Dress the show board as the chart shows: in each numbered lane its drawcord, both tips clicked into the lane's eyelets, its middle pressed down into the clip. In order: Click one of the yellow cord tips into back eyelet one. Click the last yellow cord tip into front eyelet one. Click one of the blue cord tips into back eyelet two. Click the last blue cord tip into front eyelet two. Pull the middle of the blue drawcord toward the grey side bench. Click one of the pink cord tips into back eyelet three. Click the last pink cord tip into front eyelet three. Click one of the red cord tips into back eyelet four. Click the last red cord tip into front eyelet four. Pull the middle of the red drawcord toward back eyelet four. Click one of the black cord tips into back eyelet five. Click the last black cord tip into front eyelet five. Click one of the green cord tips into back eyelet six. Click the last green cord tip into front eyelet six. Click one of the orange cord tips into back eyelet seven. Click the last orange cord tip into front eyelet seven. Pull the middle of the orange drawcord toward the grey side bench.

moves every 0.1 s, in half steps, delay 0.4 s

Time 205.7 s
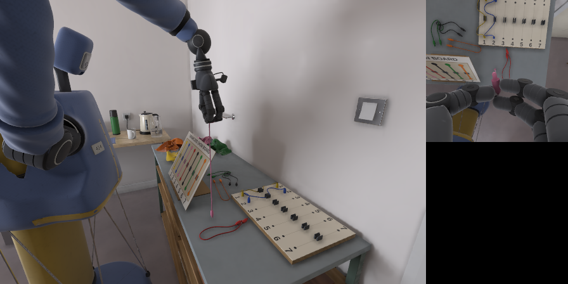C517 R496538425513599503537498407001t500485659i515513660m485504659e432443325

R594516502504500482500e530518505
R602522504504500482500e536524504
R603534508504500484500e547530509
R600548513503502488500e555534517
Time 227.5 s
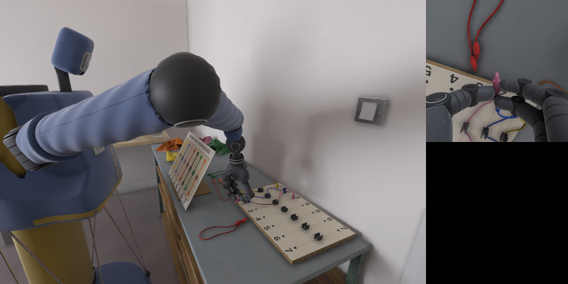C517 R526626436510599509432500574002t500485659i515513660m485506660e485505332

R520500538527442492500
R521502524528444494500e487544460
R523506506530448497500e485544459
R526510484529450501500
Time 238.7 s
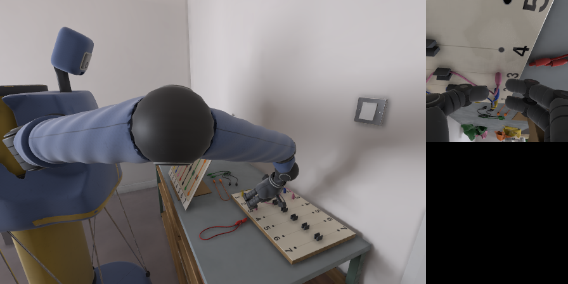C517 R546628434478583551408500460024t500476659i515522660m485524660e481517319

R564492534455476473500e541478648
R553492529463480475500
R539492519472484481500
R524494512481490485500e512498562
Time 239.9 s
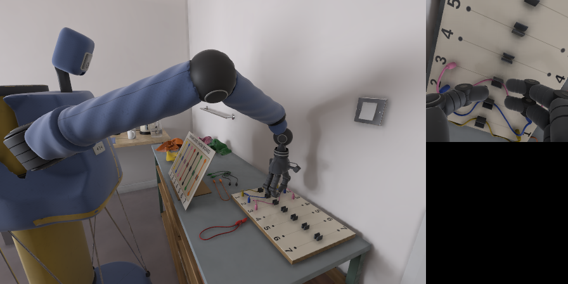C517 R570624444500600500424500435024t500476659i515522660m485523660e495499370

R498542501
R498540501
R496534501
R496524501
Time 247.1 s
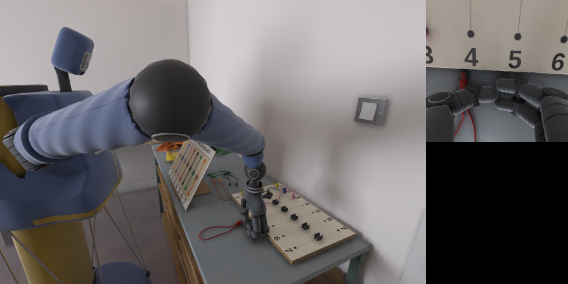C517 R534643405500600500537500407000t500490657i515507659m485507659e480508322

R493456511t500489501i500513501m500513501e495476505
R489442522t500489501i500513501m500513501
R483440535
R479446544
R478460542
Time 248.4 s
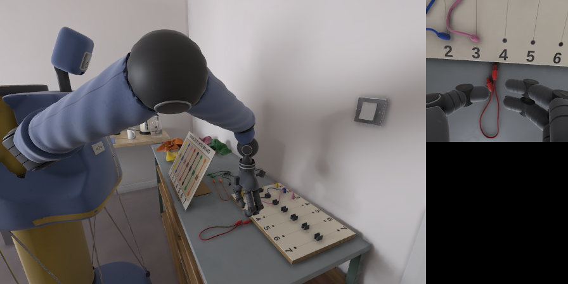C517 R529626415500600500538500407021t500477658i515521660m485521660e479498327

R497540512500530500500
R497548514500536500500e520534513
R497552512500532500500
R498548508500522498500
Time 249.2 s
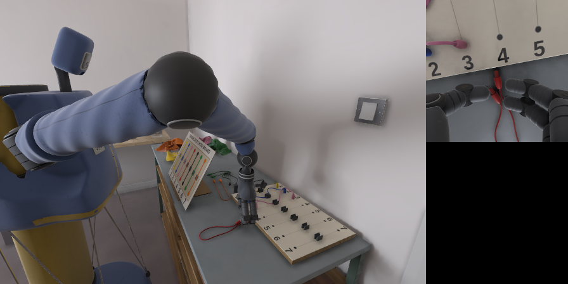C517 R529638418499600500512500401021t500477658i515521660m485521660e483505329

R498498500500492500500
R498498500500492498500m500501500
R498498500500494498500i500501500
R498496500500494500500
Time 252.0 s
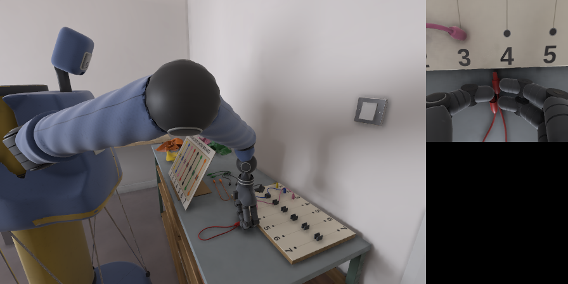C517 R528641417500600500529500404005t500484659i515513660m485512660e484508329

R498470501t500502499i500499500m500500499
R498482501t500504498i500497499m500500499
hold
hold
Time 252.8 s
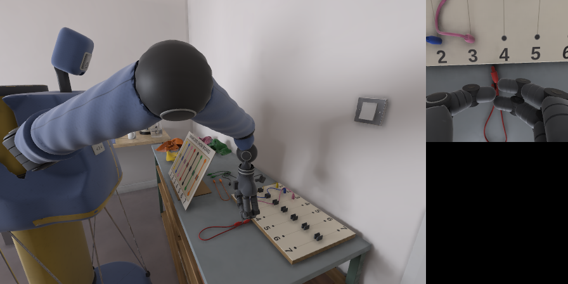C517 R528631417500600500529500404000t500487657i515510659m485505659e481501328

Ri500499500
Rt500499500i500501500m500502500
Rt500494501i500507501m500509501
Rt500489501i500512501m500515501
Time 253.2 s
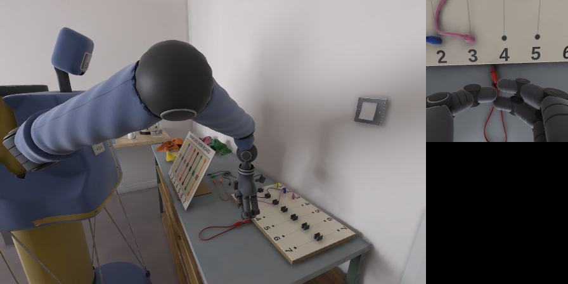C517 R528631417500600500529500404000t500489657i515509659m485505659e481501328

Rt500490501i500511501m500514501
Ri500507500
hold
hold
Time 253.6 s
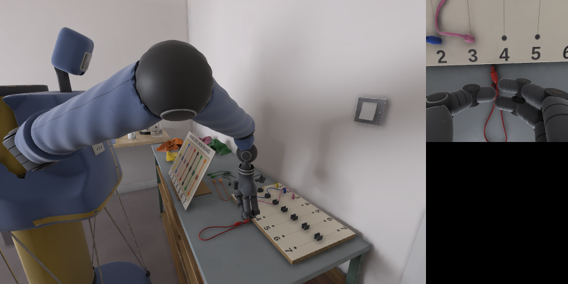C517 R528631417500600500529500404003t500485658i515512660m485510660e481501328

hold
hold
R499514506500490500500
R498532510500482500500
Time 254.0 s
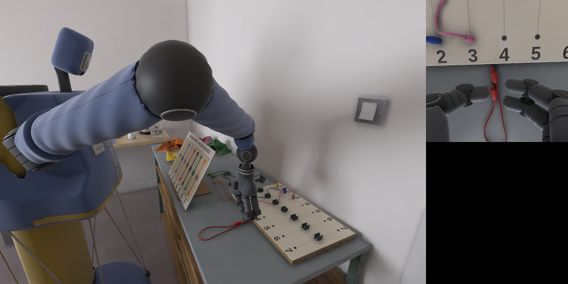C517 R528631417500600500529500404021t500477658i515521660m485521660e481501328

R498542510500484500500
R500540508500490498500
R499532506500494498500
R497524503
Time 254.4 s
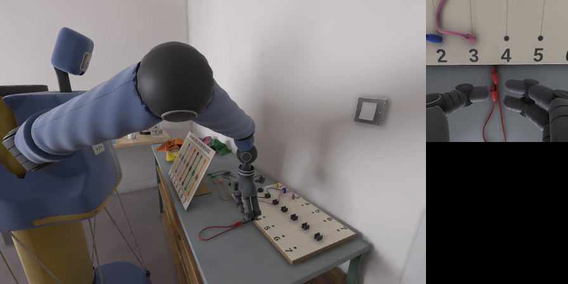C517 R528634417500600500533500406022t500477659i515522660m485521660e482502329

R498510501
hold
hold
hold
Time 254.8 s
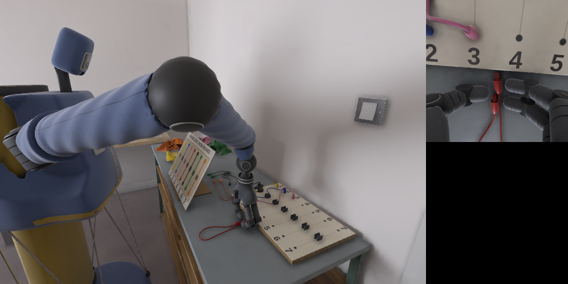C517 R528642418500600500540500408022t500477659i515522660m485521660e484506331

hold
Rt500507500i500495500m500495500
hold
Ri500495500m500495500
Rt500503500i500495500m500494500
Rt500502500i500495500m500495500
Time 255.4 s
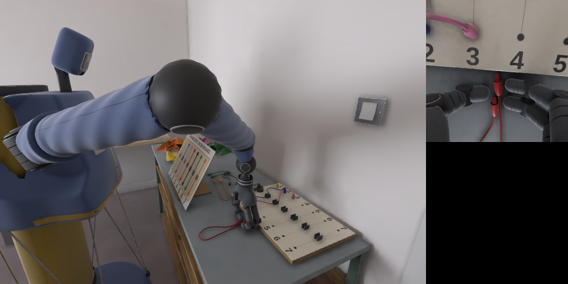C517 R528643418500600500540500408021t500477659i515521660m485521660e485508331

Rt500503500i500495500m500494500
Rt500501500i500495500m500494500
Rt500498500i500500499m500494500
Ri500501499m500494499
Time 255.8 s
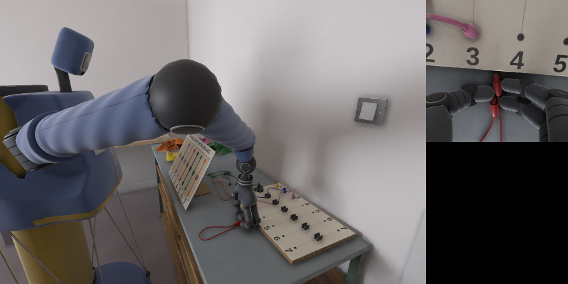C517 R528643418500600500540500408008t500484659i515515660m485514661e485508331

Rm500493499
Rt500503498i500497499m500499498
Rt500504498m500500498
R498494501
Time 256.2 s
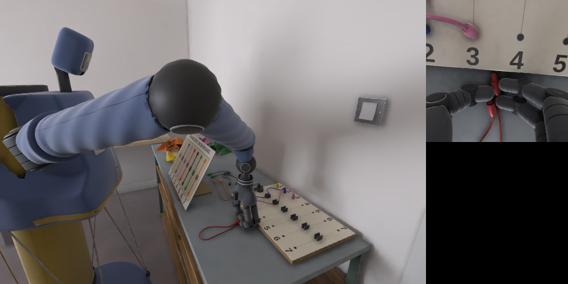C517 R528643418500600500540500408004t500483659i515513660m485508661e485508331

R498486501
R500478502
R500472502
R498466501
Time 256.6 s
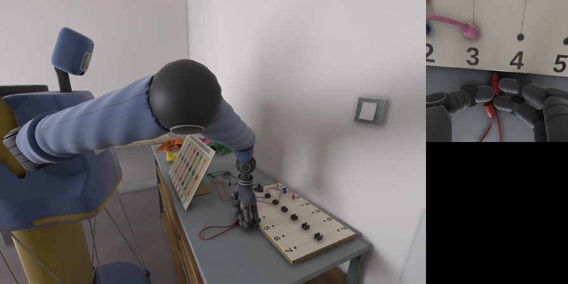C517 R528643418500600500540500408002t500484658i515512660m485506659e485508331

R498460501e492476500
R498460501
R498466501
R498476501
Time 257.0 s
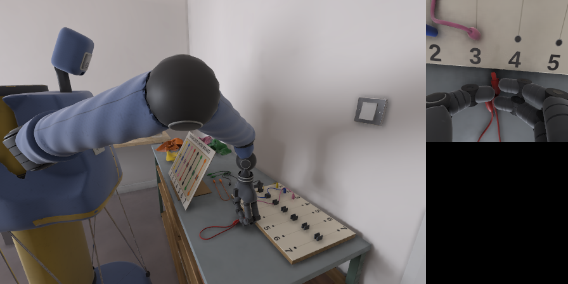C517 R528639418500600500540500408001t500485658i515512660m485506659e484506330

hold
hold
hold
R496470501499500498500
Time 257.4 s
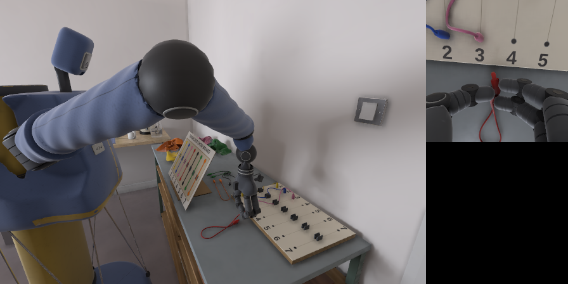C517 R528632418500600500540500408001t500485658i515512660m485506659e482501330

R492442498499500496500
R486410497502500492500
R482392496502502490500e457450465
R481374495501502488500e450438468
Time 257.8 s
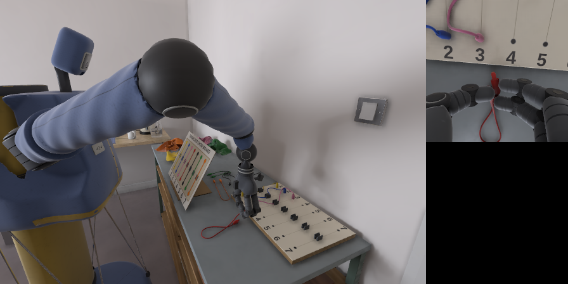C517 R528631418500600500540500408001t500485658i515512660m485506659e482500330

R481366495501500488500e446438469
R479364495501500488500e442440468
R479364495501502488500e443444472
R481364495501502488500e442446474
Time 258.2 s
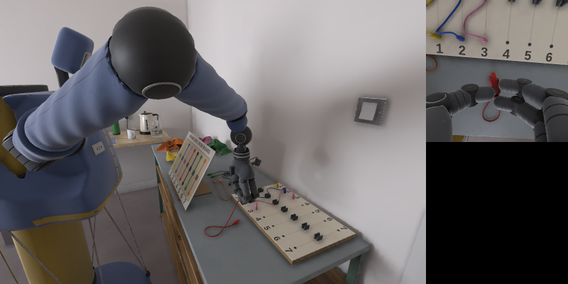C517 R526612417507600501539499408001t500485658i515512660m485506659e475492324

R482364496501500488500e443446478
R486364497501500488500e445448483
R488364499501502488500e446452487
R486364497501502488500e447454489
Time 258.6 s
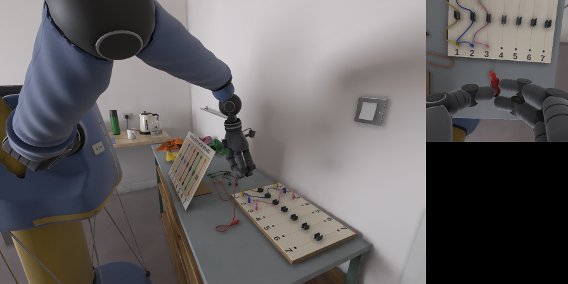C517 R522583416517599503538496408001t500485658i515512660m485506659e463478318

R484364496501502488500e445456489
R480374491501502488500e446460487
R474390488500502490500e446466487
R472412487500502492500e438456491
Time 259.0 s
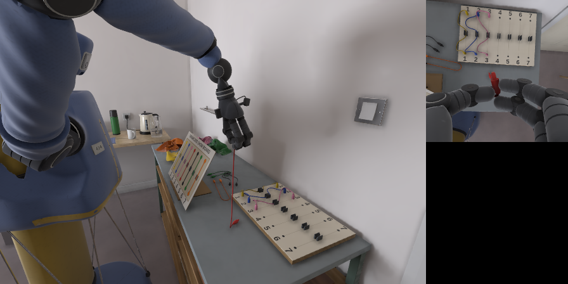C517 R520555415526596504537494407001t500485658i515512660m485506659e450467314

R473438485497502493500e431450498
R474464488e439462496
R474488488e460484488
R475512486500500502500e480502481
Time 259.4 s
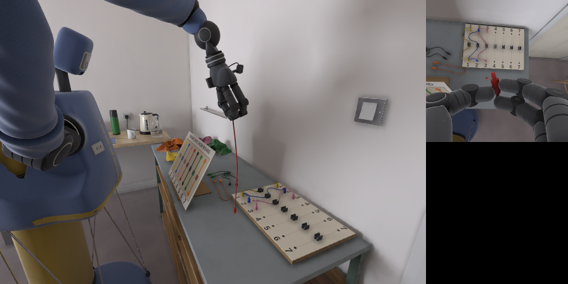C517 R516530412534594505536492407001t500485658i515512660m485506659e438458311

R475528484499500504500e493514478
R475544484499500506500e502524476
R475550486499500506500e508526477
R478546491499500506500e509524480
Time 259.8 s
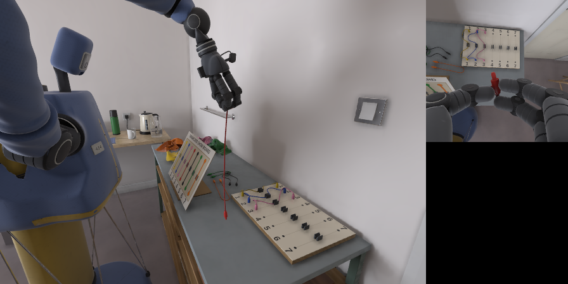C517 R511525409536593504535490407001t500485658i515512660m485506659e426449311

R483534494
R490518498
hold
hold
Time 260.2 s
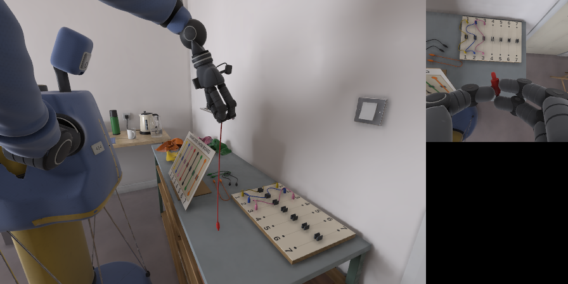C517 R506534405533594503535491407001t500485658i515512660m485506659e425453307

hold
hold
hold
R497498503
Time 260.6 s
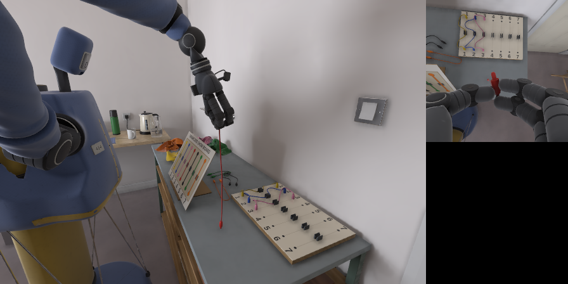C517 R505538404532595503535491407001t500485658i515512660m485506659e426455305

hold
hold
hold
hold
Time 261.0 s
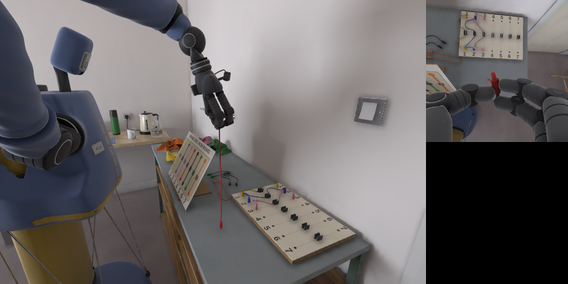C517 R505538404532595503535491407001t500485658i515512660m485506659e426455305

hold
hold
hold
hold
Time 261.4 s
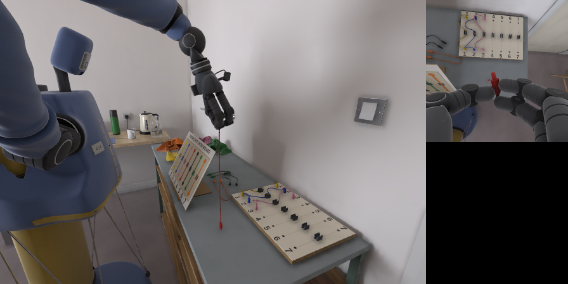C517 R505538404532595503535491407001t500485658i515512660m485506659e426455305

hold
hold
hold
hold
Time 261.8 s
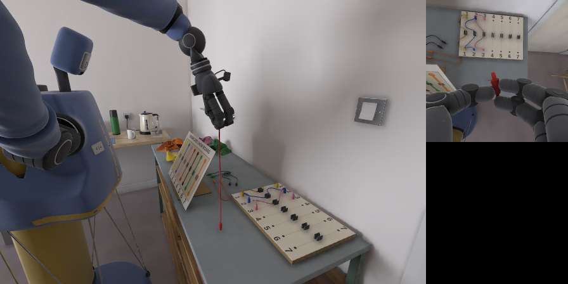C517 R505538404532595503535491407001t500485658i515512660m485506659e426455305

hold
hold
hold
hold
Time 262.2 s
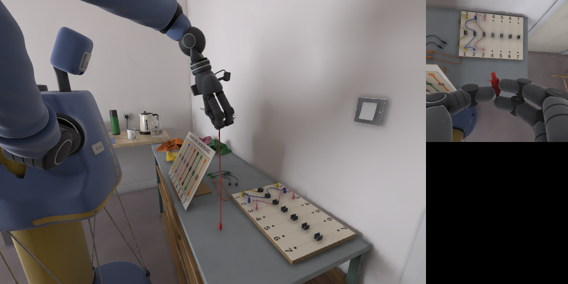C517 R505538404532595503535491407001t500485658i515512660m485506659e426455305

hold
hold
hold
hold
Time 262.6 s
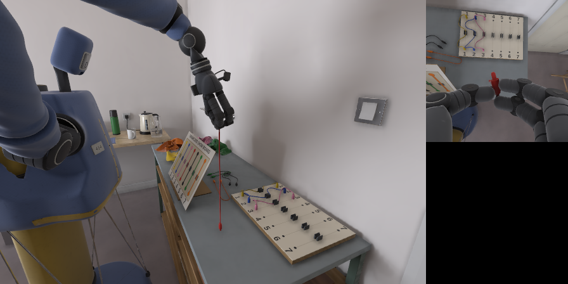C517 R505538404532595503535491407001t500485658i515512660m485506659e426455305

hold
hold
hold
hold
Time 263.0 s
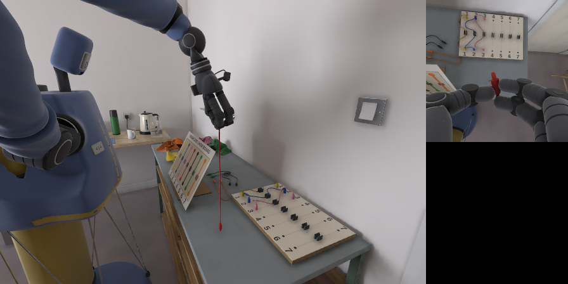C517 R505538404532595503535491407001t500485658i515512660m485506659e426455305

hold
hold
hold
hold
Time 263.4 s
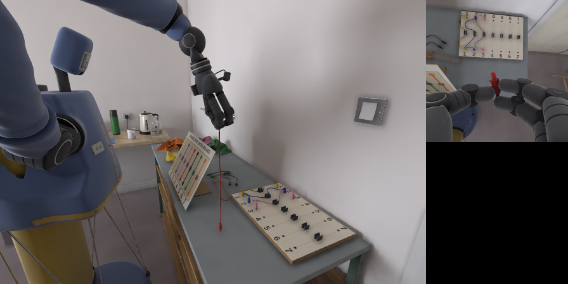C517 R505538404532595503535491407001t500485658i515512660m485506659e426455305

R512500509
R531502516
R554508525502500500500
R573512532e546504532
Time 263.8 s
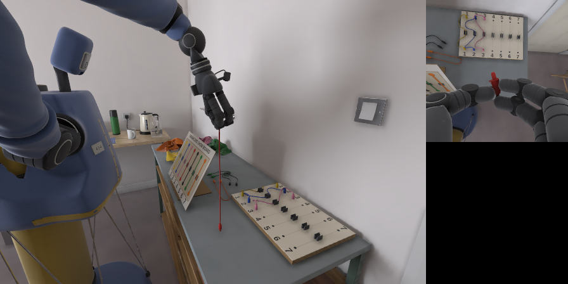C517 R505538404532595503535491407001t500485658i515512660m485506659e426455305

R586518537504498501500e554504542
R593524541e561510545
R594536539504500501500e567520545
R590548538504500501500e568526541
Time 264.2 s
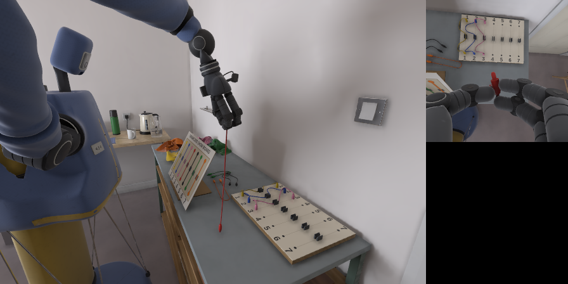C517 R513540408531595504535492407001t500485658i515512660m485506659e431455309

R584558534504498501500e567532539
R578566533504498501500
R575572532504498501500
R573574532502498500500
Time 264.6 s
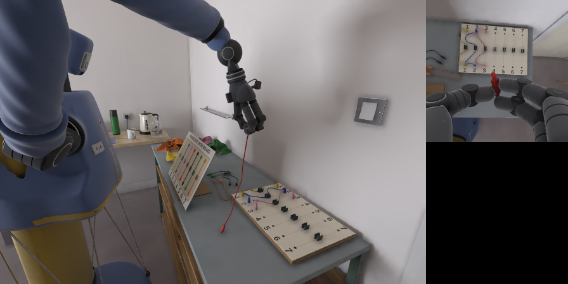C517 R533547416529596506536495407001t500485658i515512660m485506659e443455320

R569570529501500502500
R561562527501500502500
R548548522502500500500e541532528
R533534516502500499500e528524519
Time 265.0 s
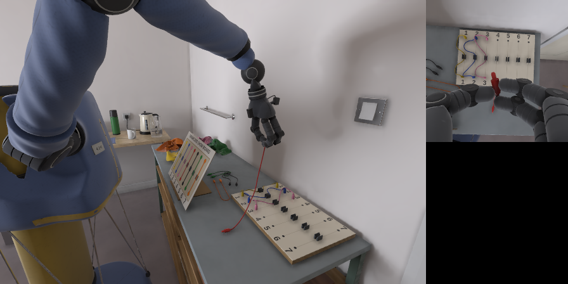C517 R550561423526596508537498407001t500485658i515512660m485506659e458462329

R514516510
hold
hold
hold
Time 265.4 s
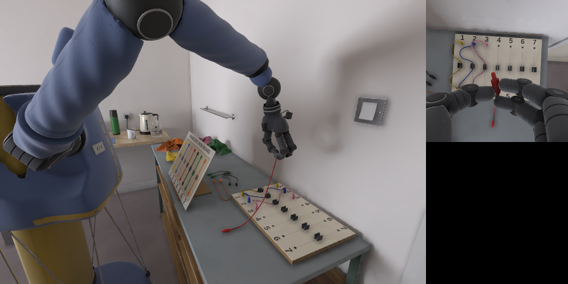C517 R563574428524597509537499407001t500485658i515512660m485506659e469469338

hold
hold
R519506509501500496500
R541516518504500493500
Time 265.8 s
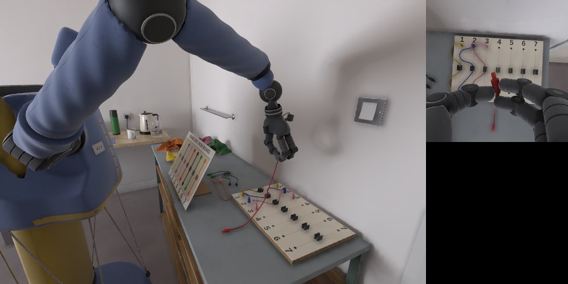C517 R564576428524597510538500407001t500485658i515512660m485506659e470470339

R563528527504500491500
R577532533505500487500
R584536535506500485500
R586534535506500483500e539542534
R584534536506500483500e537542535
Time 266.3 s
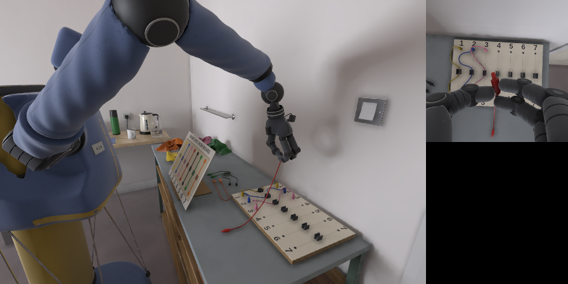C517 R568577430526596511537500407001t500485658i515512660m485506659e472472341

R580534536506500483500
R571538529506500485500
R558542524505500489500
R539552516502500490500
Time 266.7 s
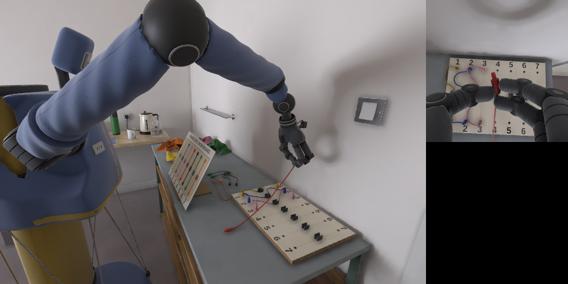C517 R586585437534593514537500407001t500485658i515512660m485506659e480480348

R522560511
R509566506
R501564502
R500552502500500500500
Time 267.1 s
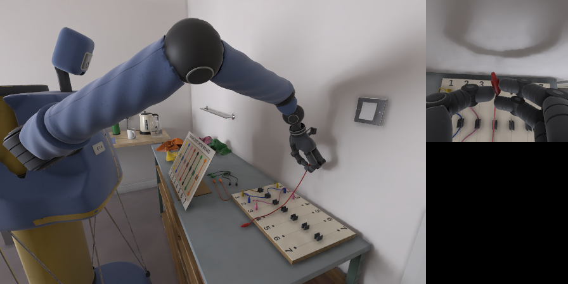C517 R602594443542589517537500407001t500485658i515512660m485506659e487488355

R498536501
R497516503
R496504501
hold
